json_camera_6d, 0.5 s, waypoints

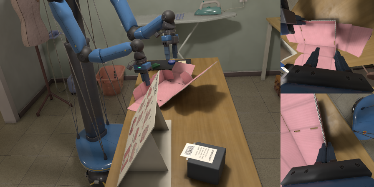R 38 -59 1567, 25 90 36, -76 -5 65, 6. L 180 -211 1568, 10 97 20, 76 -21 62, 50. Base. Camera 749, -10 -87 -48
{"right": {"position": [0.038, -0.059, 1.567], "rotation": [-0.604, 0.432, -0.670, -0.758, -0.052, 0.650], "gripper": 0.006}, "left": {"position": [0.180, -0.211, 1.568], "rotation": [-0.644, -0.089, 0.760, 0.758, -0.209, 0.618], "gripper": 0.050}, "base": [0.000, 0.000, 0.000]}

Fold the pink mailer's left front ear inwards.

{"right": {"position": [0.038, -0.049, 1.573], "rotation": [-0.598, 0.434, -0.673, -0.767, -0.067, 0.638], "gripper": 0.000}, "left": {"position": [0.180, -0.200, 1.567], "rotation": [-0.527, -0.146, 0.837, 0.840, -0.236, 0.488], "gripper": 0.050}, "base": [0.000, 0.000, 0.000]}
